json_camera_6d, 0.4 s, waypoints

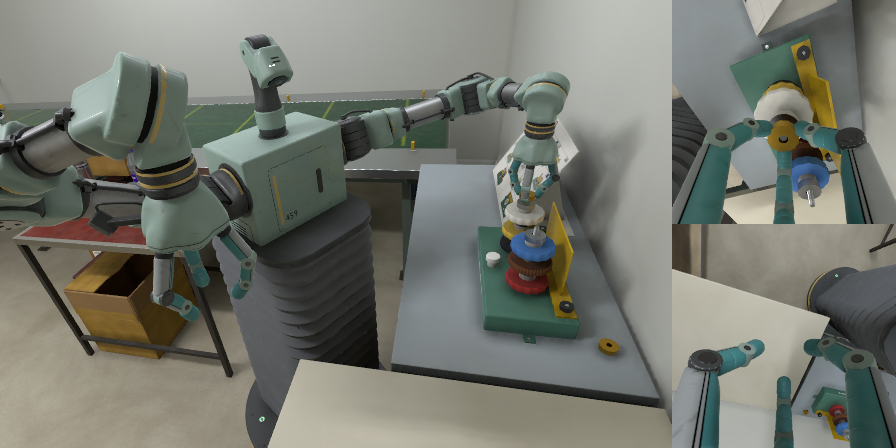R -158 85 511, 9 84 54, 45 -52 73, 52, tips 0 -34 146, 30 17 146, -29 17 146. L 464 -73 982, 10 84 54, 99 -5 -10, 29, tips 0 22 145, 20 -12 145, -20 -11 145. Base. Camera 736, -10 -84 -54
{"right": {"position": [-0.158, 0.085, 0.511], "rotation": [-0.888, -0.175, 0.425, 0.449, -0.522, 0.725], "gripper": 0.052, "thumb": [0.000, -0.034, 0.146], "index": [0.030, 0.017, 0.146], "middle": [-0.029, 0.017, 0.146]}, "left": {"position": [0.464, -0.073, 0.982], "rotation": [0.051, -0.547, 0.836, 0.994, -0.053, -0.095], "gripper": 0.029, "thumb": [0.000, 0.022, 0.145], "index": [0.020, -0.012, 0.145], "middle": [-0.020, -0.011, 0.145]}, "base": [0.000, 0.000, 0.000]}

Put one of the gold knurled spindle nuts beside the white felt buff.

{"right": {"position": [-0.158, 0.085, 0.511], "rotation": [-0.892, -0.171, 0.418, 0.441, -0.523, 0.729], "gripper": 0.051, "thumb": [0.000, -0.032, 0.147], "index": [0.029, 0.016, 0.146], "middle": [-0.029, 0.017, 0.146]}, "left": {"position": [0.464, -0.071, 0.983], "rotation": [0.718, -0.435, 0.544, 0.690, 0.338, -0.640], "gripper": 0.015, "thumb": [0.000, 0.012, 0.141], "index": [0.006, -0.003, 0.139], "middle": [-0.006, -0.003, 0.139]}, "base": [0.000, 0.000, 0.000]}
